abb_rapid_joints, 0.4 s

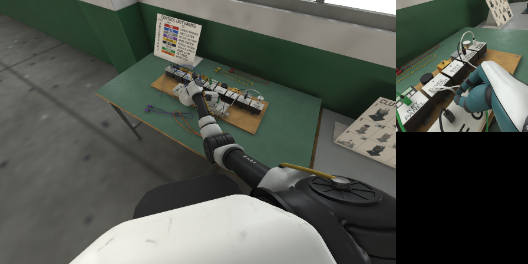R joints 40 -8 60 116 82 -47, 651 -239 108, 66 -34 -67, -40 -91 6, 0, tips 15 36 125, 17 51 126, 6 44 72, -10 40 63, -21 39 57. Torso joints 362. Base. Head -12 57. Camera 73 -17 688, 50 -11 -86, -21 -98 0
MoveAbsJ [40.1,-8.4,60.3,115.6,81.7,-46.7], vmax, fine, tool0;
g_MoveTo 0.0;
Set_thumb [15.2,36.3,124.6];
Set_index [16.6,51.2,125.6];
Set_middle [6.4,43.8,71.8];
Set_ring [-9.6,40.0,63.3];
Set_little [-21.5,39.4,57.2];
Set_torso [362.5];
Set_base [0.0,0.0,0.0];
Set_head [-12.3,57.4];

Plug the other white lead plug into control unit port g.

MoveAbsJ [40.2,-8.3,58.5,115.6,80.9,-45.3], vmax, fine, tool0;
Set_thumb [15.2,45.4,121.7];
Set_index [17.6,43.3,122.6];
Set_middle [6.3,43.9,66.8];
Set_ring [-9.6,40.1,58.6];
Set_little [-20.9,39.7,53.8];
Set_base [-0.1,-0.1,0.0];
